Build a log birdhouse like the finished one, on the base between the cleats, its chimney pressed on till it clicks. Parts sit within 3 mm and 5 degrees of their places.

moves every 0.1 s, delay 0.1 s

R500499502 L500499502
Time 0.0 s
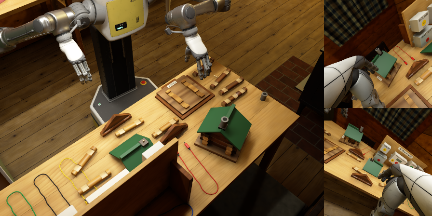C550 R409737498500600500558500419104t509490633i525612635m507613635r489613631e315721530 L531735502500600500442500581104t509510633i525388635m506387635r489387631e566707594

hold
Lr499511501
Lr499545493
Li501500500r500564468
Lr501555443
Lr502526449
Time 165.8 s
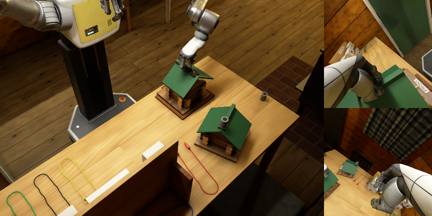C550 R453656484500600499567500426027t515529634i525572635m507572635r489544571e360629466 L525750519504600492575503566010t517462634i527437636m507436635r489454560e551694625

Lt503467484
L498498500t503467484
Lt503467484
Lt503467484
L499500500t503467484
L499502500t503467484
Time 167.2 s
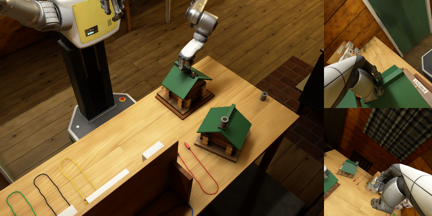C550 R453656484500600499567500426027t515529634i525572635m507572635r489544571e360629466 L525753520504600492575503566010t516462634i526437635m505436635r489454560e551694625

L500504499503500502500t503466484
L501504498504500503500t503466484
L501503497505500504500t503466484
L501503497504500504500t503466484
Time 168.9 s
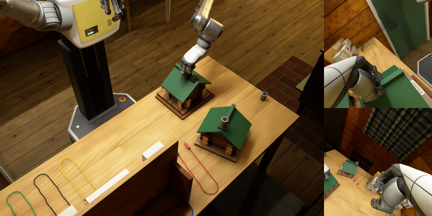C550 R453656484500600499567500426027t515529634i525572635m507572635r489544571e360629466 L526757519495600500575503566010t516463634i526437635m505436635r489454560e552697619

Li500499500m500499500
Lt500500499i500499500m500499500
Lt500502500i500497500m500497500
Lt499506500i500493500m500494500r500501503
Lt499506500i499494500m501494500r500502506
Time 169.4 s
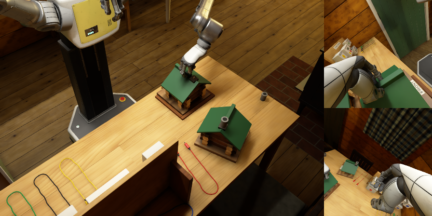C550 R453656484500600499567500426027t515529634i525572635m507572635r489544571e360629466 L526757519495600501575503566016t516466634i527434636m505434635r489454560e552697619

Lt499503500i499497500m501497500r500503507
Lr500502507
Lr500501505
hold
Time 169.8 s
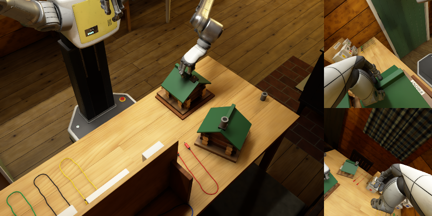C550 R453656484500600499567500426027t515529634i525572635m507572635r489544571e360629466 L526757518495600501575503566026t515471634i526429636m506429635r489456567e552697619

hold
L499491501r500500501
L501482501500499500500i500499500m501499500
L510479500500495499500
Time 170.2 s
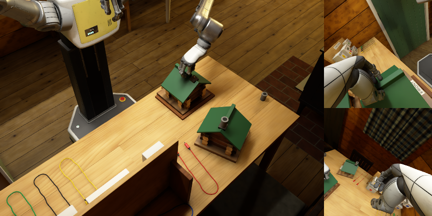C550 R453656484500600499567500426027t515529634i525572635m507572635r489544571e360629466 L526756519495600501575503566025t515470634i526429636m506429635r489457571e552697619

L522482499500491499500t500501500i500498500m500498500
L534490499500487500500
L542498499500483500500t500502500i500498500m500498500e499495507
L545504499500482499500t500502500
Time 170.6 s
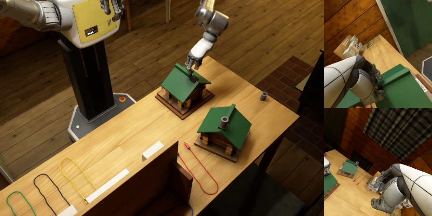C550 R453656484500600499567500426027t515529634i525572635m507572635r489544571e360629466 L533749518496600500568503573027t515471634i526427636m507427635r489457571e552694622

L544505499500482499500t500502500i500498500m500498500
L544506499500482499500t500502500
L544506499500482498500t500502500i500498500m500498500
L544507499500482498500t500502500
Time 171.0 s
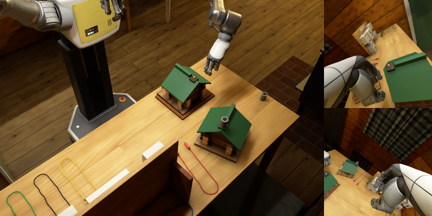C550 R453656484500600499567500426027t515529634i525572635m507572635r489544571e360629466 L555752518496600499543502590032t515473634i526425636m507425635r489457571e551693624

L544508498500482498500t500502500i500498500m500498500
L544510498500482499500t500502500i500498500m500498500
L543510498500482499500t500502500e501505490
L543510498500482498500t500502500i500498500m500498500e501503488
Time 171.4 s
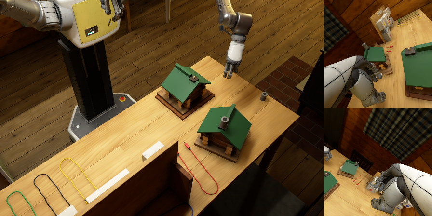C550 R453656484500600499567500426027t515529634i525572635m507572635r489544571e360629466 L575756517497600499517502599036t514475634i526423636m507423635r489457571e552695623

L543511498500482498500t500502500
L542512498500483498500t500502500i500498500m500498500
L542514498501483498500t500502500
L541515498501482498500t500502500i500498500m500498500
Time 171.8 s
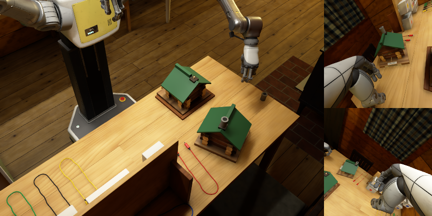C550 R453656484500600499567500426027t515529634i525572635m507572635r489544571e360629466 L595761516498600499490501600040t514477634i526421636m507421635r489457571e552698618

L541516498500482498500
L540519498500482498500t500503500i500498500m500498500
L537522498501482498500t500502500
L531525498501483499500t500503500i500498500m500498500
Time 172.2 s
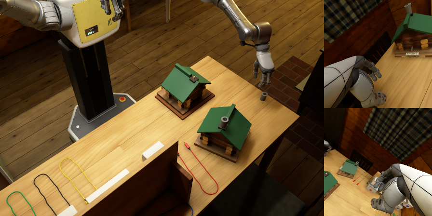C550 R453656484500600499567500426027t515529634i525572635m507572635r489544571e360629466 L612767516498600499467500594043t514479634i526419636m507419635r489457571e552703608

L524526498500485498500t500501500
L514522499500489498500t500501500i500498500m500498500e496513477
L505515499500493498500i500499500m500499500
L500506499
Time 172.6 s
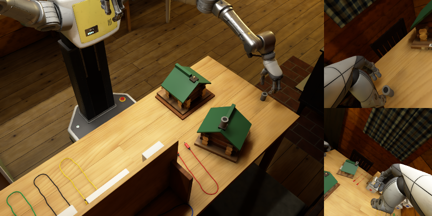C550 R453656484500600499567500426027t515529634i525572635m507572635r489544571e360629466 L625780515499600500445499583048t513481634i526417636m507417635r489457571e550710597

L498501500500499499500
hold
hold
hold
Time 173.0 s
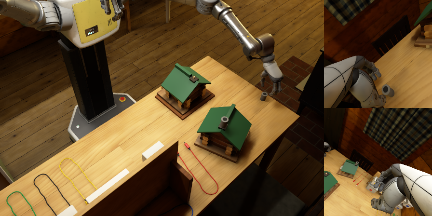C550 R453656484500600499567500426027t515529634i525572635m507572635r489544571e360629466 L626781515500600500442500581049t513481634i526416636m507416635r489457571e550711596

hold
L497498501
L496498501
hold
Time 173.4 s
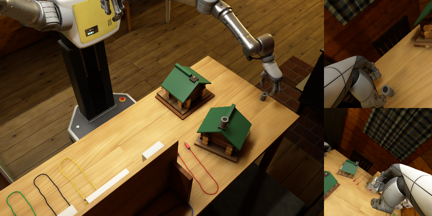C550 R453656484500600499567500426027t515529634i525572635m507572635r489544571e360629466 L626782515500600500442500582049t513481634i526416636m507416635r489457571e550711596

hold
hold
L497508500i500501500m500501500
L497518500t500499500i500502500m500502500
L497521500t500498500m500501500
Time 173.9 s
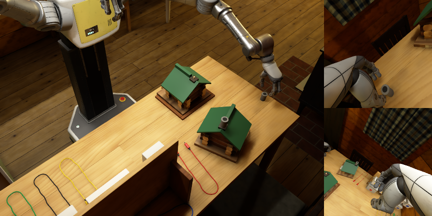C550 R453656484500600499567500426027t515529634i525572635m507572635r489544571e360629466 L625783515500600500442500582049t513481634i526417636m507416635r489457571e550711596

L497519501t501490499i499505499m500504499r500499498
L498515501t500498500i500503500m500503500r500499500
L498511501t500499500i500502500m500501500
L497506501t500490498i500507499m500506499r500500499
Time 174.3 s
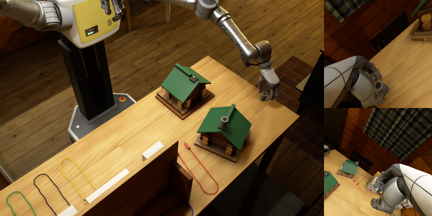C550 R453656484500600499567500426027t515529634i525572635m507572635r489544571e360629466 L625791515500600500442500582041t514476633i525420635m507419635r489456570e549717594

Lt500501501i500501500m500501501r500501501
Lt500498500i500502500m500502500
Lt499504502m500500501r500500501
Lt500498500i500504500m500504500
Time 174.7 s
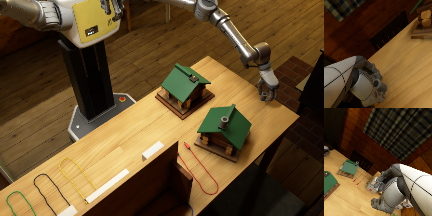C550 R453656484500600499567500426027t515529634i525572635m507572635r489544571e360629466 L625794515500600500442500581035t514474634i526424635m507422635r489457571e548718593

L498498500t501494500i500508500m500507500
Lt502491500i500510500m500510500
Lt502489500i500511500m500511500
Lt501491500i500505500m500505500
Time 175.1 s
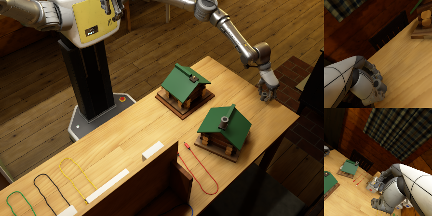C550 R453656484500600499567500426027t515529634i525572635m507572635r489544571e360629466 L625794515500600500442500582027t515471634i526429635m507428635r489456571e548718593

Lt500494498i499502499m500503498
Lt502480493i498508496m499508495r500500498
Lt503470487i497515494m499515492r500500497
Lt504467486i497517494m499516493r500500497
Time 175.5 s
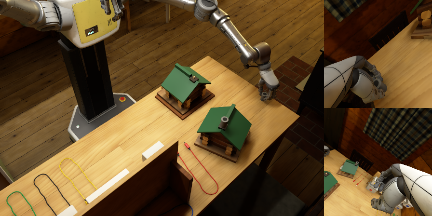C550 R453656484500600499567500426027t515529634i525572635m507572635r489544571e360629466 L625794515500600500442500581019t516468634i526433635m507432635r489456571e548718593

Lt503468486i497517494m499517493r500500497
Lt503467486i497519493m499518492r500500497
Lt503467486r500500497
L498496501t502474490i498516495m500515494r500499497
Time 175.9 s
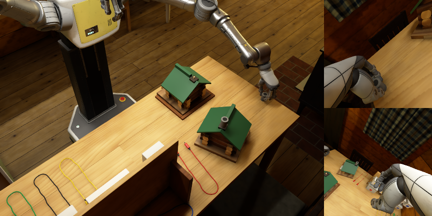C550 R453656484500600499567500426027t515529634i525572635m507572635r489544571e360629466 L625794515500600500442500581017t516466634i525433635m506432635r489456567e548718593

L498488501t502477491i498513495m501513494r500499497
L497477501500502500500t501477491r500499497
L491465500500508500500t501476491i498513495r500499497
L484458500500515500500t502475491i498512496m499512495e505477513
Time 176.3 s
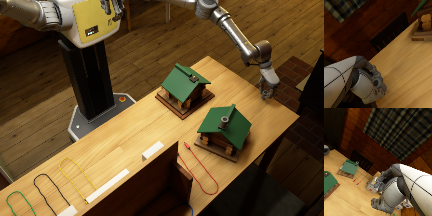C550 R453656484500600499567500426027t515529634i525572635m507572635r489544571e360629466 L625789515500600500443500582017t516467634i526434635m507432635r489455563e549716595

L475457500500518500500t502473490i498513495m499513494r500499498e505476518
L466460499500519500500t502470488i497515495m499515494r500499499e505479520
L461465499500520501500t503467486i497516494m499517493e502481520
L458468499500520501500t503465485i497517493m499517492
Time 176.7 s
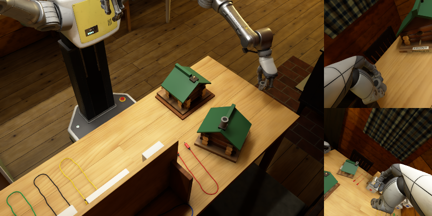C550 R453656484500600499567500426027t515529634i525572635m507572635r489544571e360629466 L615772515501600500465500594017t516467634i526435635m507432635r489454560e552705605

L455472498500519501500t503466485
L454475498500519501500t503466485
L453476499500520501500t503466485
L452478499500520501500t503466486m499518492
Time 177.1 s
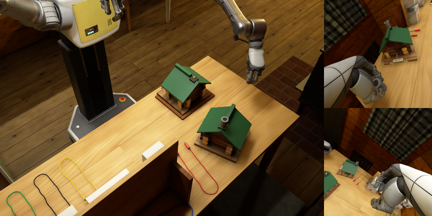C550 R453656484500600499567500426027t515529634i525572635m507572635r489544571e360629466 L597760514501600500493500600016t516466634i527435635m507433635r489454560e552698614

L451480498500520502500t503466486
L451481498500520502500t503466486i496516494
L451482498500520501500t503466486m498517492e500492498
L450484498500519501500t503467486
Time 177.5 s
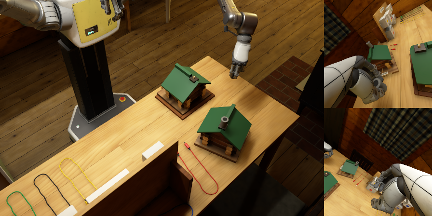C550 R453656484500600499567500426027t515529634i525572635m507572635r489544571e360629466 L579752513501600499519501598017t516467634i527435635m508432635r489454560e552695618

L450484498500519502500t503467486
L449486498500520502500t503468486
L449487497500520501500t503468487
L449489497500519501500t503468487
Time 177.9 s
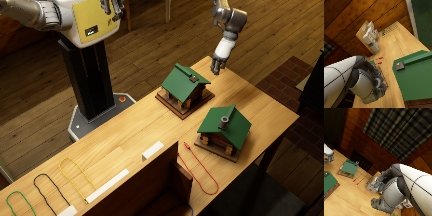C550 R453656484500600499567500426027t515529634i525572635m507572635r489544571e360629466 L559746512500600499546501589017t516466634i526435635m506433635r489454560e552692618

L452493498500518501500t503468487e500498487
L457498499500517501500t503468487
L473506499500510501500t503468487
L489512500500504502500t502471489i497515495m500515493
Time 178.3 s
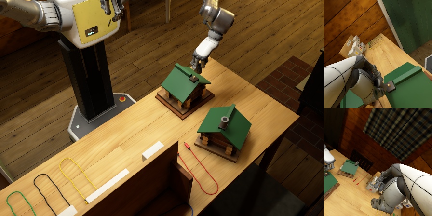C550 R453656484500600499567500426027t515529634i525572635m507572635r489544571e360629466 L538742511500600499569501572017t516466634i526435635m506433635r489454560e552691614

L498510501t502474490i497513495m500514494
Lt501477492i497512496m500512495
L499500500t501477492i497511496
Lt501477492
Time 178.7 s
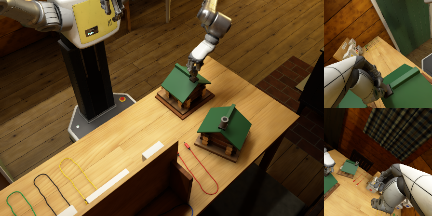C550 R453656484500600499567500426027t515529634i525572635m507572635r489544571e360629466 L534746511498600499574502568017t516467634i526435635m507432635r489454560e552694613

Lt501477492
Lt501476492i498512496
Lt501475491
L500500501t501475491
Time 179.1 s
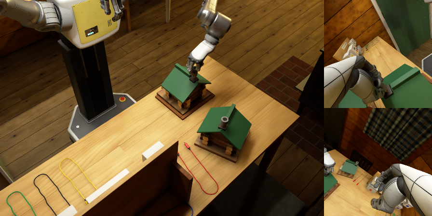C550 R453656484500600499567500426027t515529634i525572635m507572635r489544571e360629466 L533746511498600499574502568017t516467634i526435635m507433635r489454560e552694613

Lt501475491m499513494
Lt501475491
Lt501475491
Lt501475491
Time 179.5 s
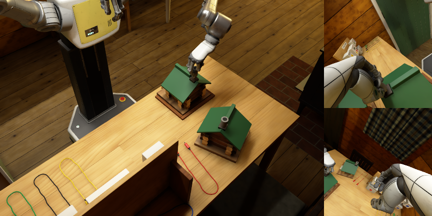C550 R453656484500600499567500426027t515529634i525572635m507572635r489544571e360629466 L534747511498600499574503568017t516467634i526435635m507433635r489454560e552694613

L499500500501500499500t501475491
L499502500t501475491
L498504500501500499500t501475491
L498504500t501475491
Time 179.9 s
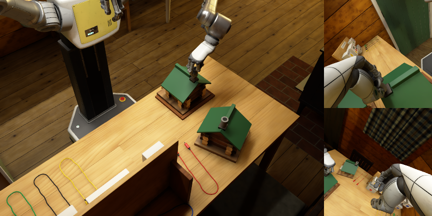C550 R453656484500600499567500426027t515529634i525572635m507572635r489544571e360629466 L534747511499600500574501568017t516467634i526435635m507433635r489454560e552694613

L499504501t501475491
L499504501t501475491
L499504501t501475491
L499505501t502474490i497513495
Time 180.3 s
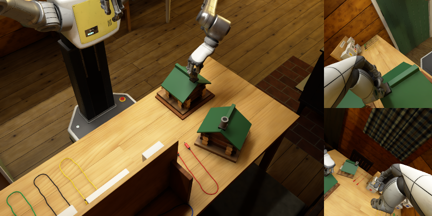C550 R453656484500600499567500426027t515529634i525572635m507572635r489544571e360629466 L534750511499600500574501568017t516467634i526435635m507433635r489454560e552695613

L499499500t503468487i497516494m499515493
L499498500t503468487i497515494
Lt503468487
Lt502468487
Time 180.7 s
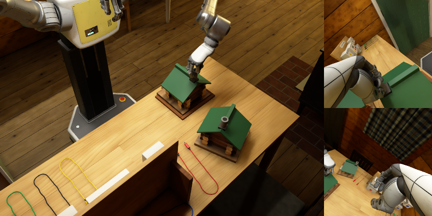C550 R453656484500600499567500426027t515529634i525572635m507572635r489544571e360629466 L534750511499600500574501568017t516467634i527435635m507433635r489454560e552695612

Lt502469487
Lt502469487
L499500501t501475491i497512495m500512495
L499501500t501476491
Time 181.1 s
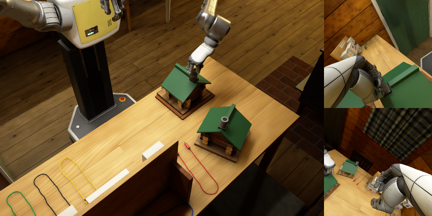C550 R453656484500600499567500426027t515529634i525572635m507572635r489544571e360629466 L534750511499600500574500568017t516467634i526435635m506433635r489454560e552695612

L499502500t501476491
L499503501t501475491i497512496
Lt501475491
Lt501475491
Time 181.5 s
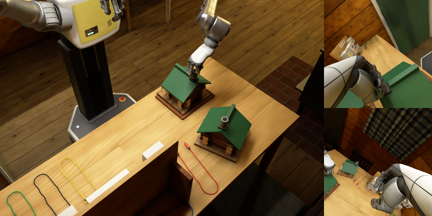C550 R453656484500600499567500426027t515529634i525572635m507572635r489544571e360629466 L534751511499600500574500568017t516467634i526435635m507433635r489454560e552696612

L499501501t501476492
L499502501t501476492
L499502501t501476491
L499503501t501475491
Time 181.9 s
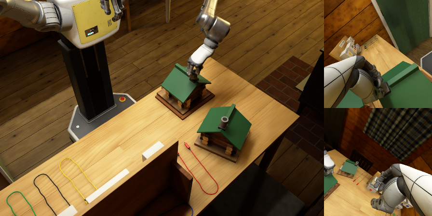C550 R453656484500600499567500426027t515529634i525572635m507572635r489544571e360629466 L534752511499600500574501568018t516467634i525434635m507433635r489454560e552696613

L499503500t501475491
L499502501t501476491
L499503501t501472490i498515495m499514494
Lt502469487i497516494m499516493
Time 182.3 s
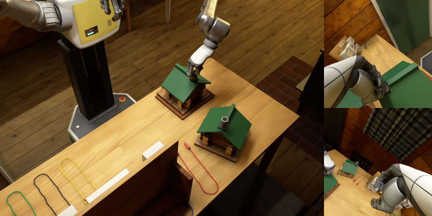C550 R453656484500600499567500426027t515529634i525572635m507572635r489544571e360629466 L533752511499600500574501568017t516467634i525434635m507433635r489454560e552697612

L500502501t503466485i497518493m499517492
Lt502466485
L499502501t502466486
L499503501t502466486
Lt502466486
L499504501t502466485
L499499500t502466485
Lt502466485
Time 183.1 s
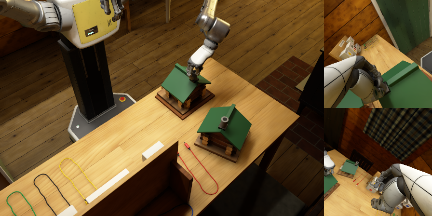C550 R453656484500600499567500426027t515529634i525572635m507572635r489544571e360629466 L533752511499600500574501568017t516466634i526435635m507433635r489454560e552697612

Lt502466485
Lt502466485
L499500501t502466485
Lt501472489i497514494m499514494r500499499
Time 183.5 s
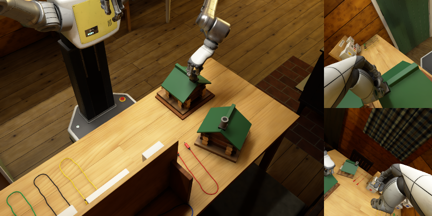C550 R453656484500600499567500426027t515529634i525572635m507572635r489544571e360629466 L534752511499600500574501568017t516467634i526435635m507433635r489454560e552697612

Lt500475491i497513495m499513495
Lt500484495i498508497m500508497
Lt500497500i500502500m501502500r500501501
Lt500500499i501500500m501500500
Lt500500499m500499500
Lt500500499i500499500
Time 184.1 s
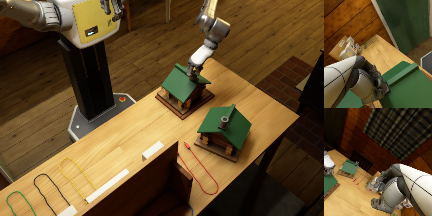C550 R453656484500600499567500426027t515529634i525572635m507572635r489544571e360629466 L534752511499600500574501568020t515468634i526434635m507432636r489454560e552697612

Lm500499500
Lt499503500i499496500m500496500
Lt499507500i499490499m500492499r500502504
Lt498511500i499486499m500488499r500503507
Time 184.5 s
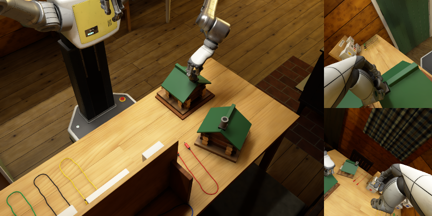C550 R453656484500600499567500426027t515529634i525572635m507572635r489544571e360629466 L534753511499600500574500568024t515470633i526431635m507429635r489454560e552697612

Lt499508501i500490500m500491500r500502508
Lm500496501r500501506
Lr500500504
L499495501m500501500
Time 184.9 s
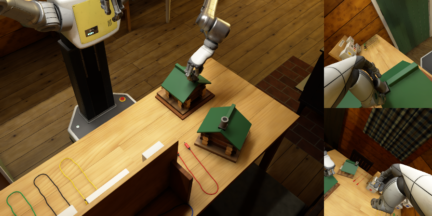C550 R453656484500600499567500426027t515529634i525572635m507572635r489544571e360629466 L534753511499600500574500568045t514479634i525419635m507418635r489457569e552697612

L499486501
L499476500r500500501
L498468500
L502463500
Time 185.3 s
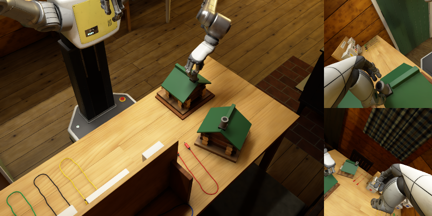C550 R453656484500600499567500426027t515529634i525572635m507572635r489544571e360629466 L534745511499600500574501568044t514480634i526419635m507419635r489457571e552695613

L512463500
L524468499e499488491
L537474498e499491487
L543480498e499495484
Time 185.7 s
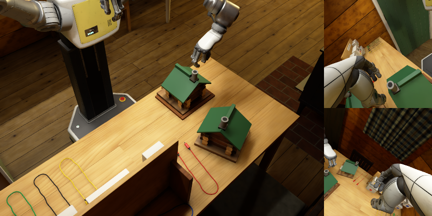C550 R453656484500600499567500426027t515529634i525572635m507572635r489544571e360629466 L542731510499600500574501568044t514480634i526419635m507419635r489457571e552689611

L542482498e498496483
L536484498e498497481
L525488499e498497484
L514493500
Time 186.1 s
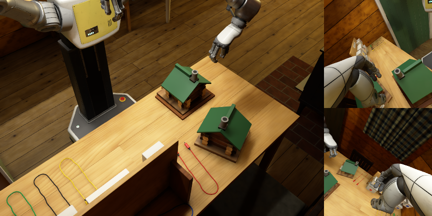C550 R453656484500600499567500426027t515529634i525572635m507572635r489544571e360629466 L559724509498600500574501568044t514480634i526419635m507419635r489457571e551687605

L505497500
hold
L499499501
hold
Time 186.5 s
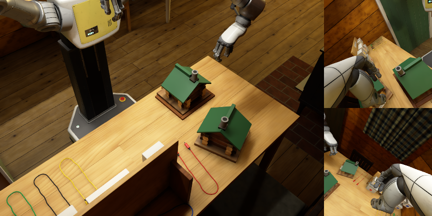C550 R453656484500600499567500426027t515529634i525572635m507572635r489544571e360629466 L562723509499600500574501568044t514480634i526419635m507419635r489457571e551686603

hold
hold
hold
hold
